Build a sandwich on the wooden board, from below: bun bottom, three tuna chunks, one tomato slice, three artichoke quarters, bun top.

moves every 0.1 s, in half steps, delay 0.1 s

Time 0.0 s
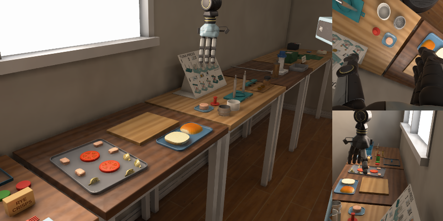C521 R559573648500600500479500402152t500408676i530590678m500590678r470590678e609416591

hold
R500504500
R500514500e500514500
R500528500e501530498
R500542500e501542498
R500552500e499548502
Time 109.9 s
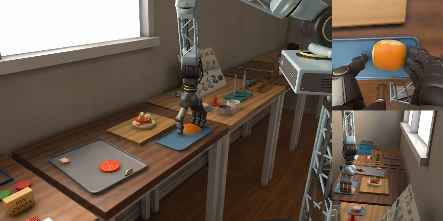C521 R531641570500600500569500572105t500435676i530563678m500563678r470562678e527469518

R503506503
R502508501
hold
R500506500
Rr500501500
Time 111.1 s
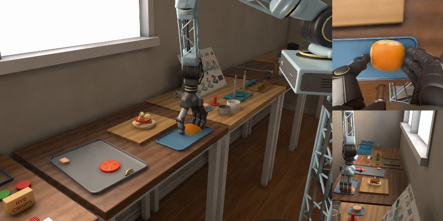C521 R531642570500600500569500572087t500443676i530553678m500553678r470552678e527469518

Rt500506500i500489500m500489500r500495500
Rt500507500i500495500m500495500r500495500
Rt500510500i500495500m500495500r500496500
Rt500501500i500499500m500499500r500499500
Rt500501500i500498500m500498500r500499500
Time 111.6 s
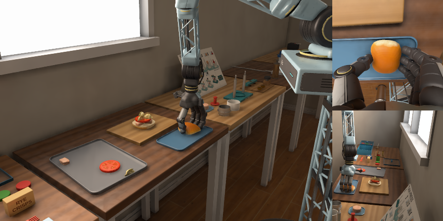C521 R531642570500600500569500572070t500451676i530543678m500544678r470543678e527469518

Ri500498500m500497500r500498500
Rt500501500
hold
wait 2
R500498500
R500492500
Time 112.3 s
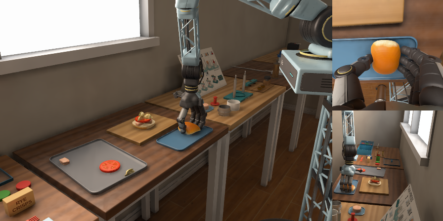C521 R531642570500600500569500572070t500450676i530541678m500543678r470542678e527469518

R500480500
R497466501e512474485
R486438503i500499500e523456472
R467416503500498500500e530442458
R433410509500496500500e526454446
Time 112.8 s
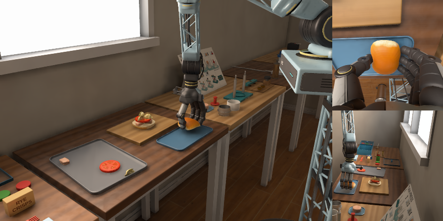C521 R529632570500600500569500572069t500450676i530541678m500542678r470542678e532460513

R402422513500494500500e514480444
R377444516501492498500e497514450
R365462518501492498500e483534464
R361484519500492500500e475550482
R365500518499492502500e469562497
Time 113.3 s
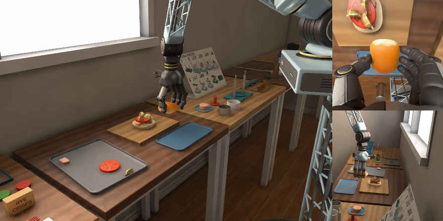C521 R500616574501600500565500576069t500450676i530541678m500542678r470542678e531463502

R383520516499494502500e467568507
R406532512501496503500
R442540508501496503500
R473538503
R493526502
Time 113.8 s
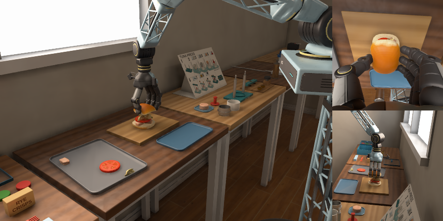C521 R476622578501600500561499579069t500450676i530541678m500542678r470542678e524478505

R498512499
R500504500
hold
hold
hold
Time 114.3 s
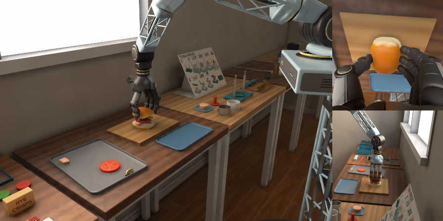C521 R476625578500600500561500580069t500450676i530541678m500542678r470542678e524479505

R500498500
R500494500
R499488497
R497484497
R496496494
R494512493
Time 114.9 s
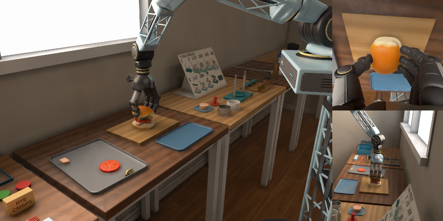C521 R475622577500600500561500579069t500450676i530541678m500542678r470542678e524478505

R496516494
R497508497
hold
hold
hold
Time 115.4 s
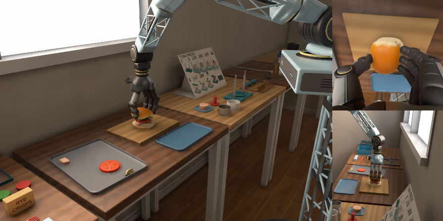C521 R474625576500600500561500579069t500450676i530541678m500542678r470542678e524479504

Rt500499500i500501500m500501500r500502500
Rt500492500i500511501m500510501r500511501
Rt500484500i500522500m500521500r500521500
Rt500483500i500523500m500522500r500522500
Ri500516499
hold
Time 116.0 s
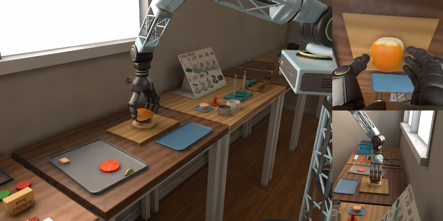C521 R474625576500600500561500579106t500434676i530564679m500564679r470564678e524479504

hold
hold
hold
hold
R500496500
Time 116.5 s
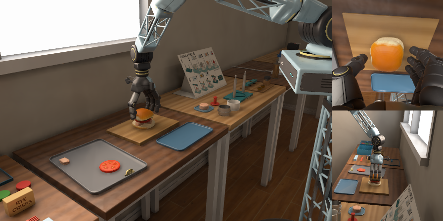C521 R474625576500600500561500579111t500432676i530566678m500566678r470566678e524479504

R500492500
R502480501
R502466501
R504444500
R512430496e520456480
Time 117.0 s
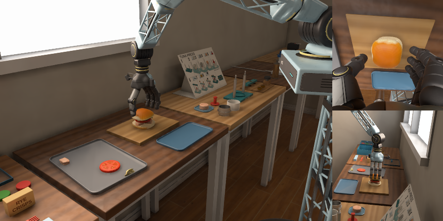C521 R475618576500600500561500580111t500432676i530566678m500566678r470566678e526474503

R529420490
R549418482
R568424476
R581436472
R583452471e548436469
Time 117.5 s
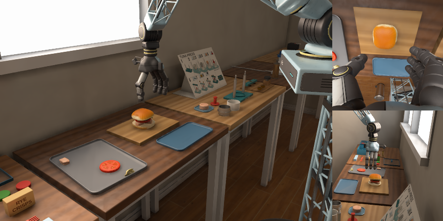C521 R489598571499600500561501579111t500432676i530566678m500566678r470566678e537454496

R579466472
R561480478
R542488486
R520496492499502497500
hold
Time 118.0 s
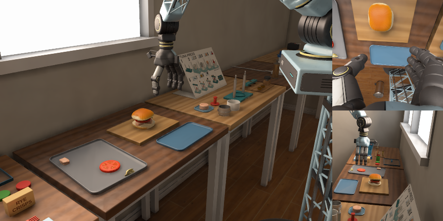C521 R503592566499600500561501579111t500432676i530566678m500566678r470566678e545444492

R500502500
hold
hold
hold
hold
hold
